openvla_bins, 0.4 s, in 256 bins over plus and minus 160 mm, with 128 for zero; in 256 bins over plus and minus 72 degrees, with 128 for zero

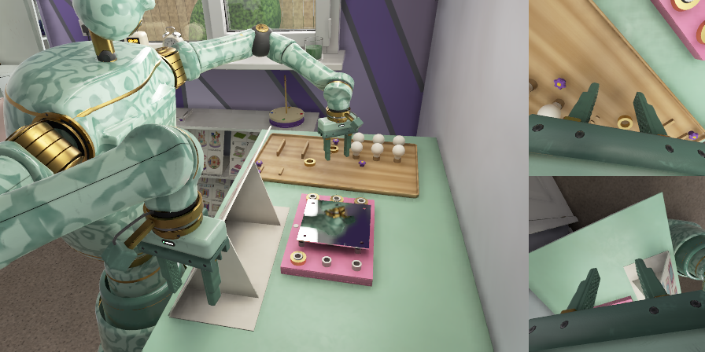R -99 157 543, 7 84 54, -92 -16 36, 53. L 225 -68 1202, 7 85 52, -96 20 -18, 52. Base. Camera 700, -7 -84 -54

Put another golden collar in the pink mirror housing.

128 128 128 128 128 128 123 135 86 195 128 133 130 121 128 128 128
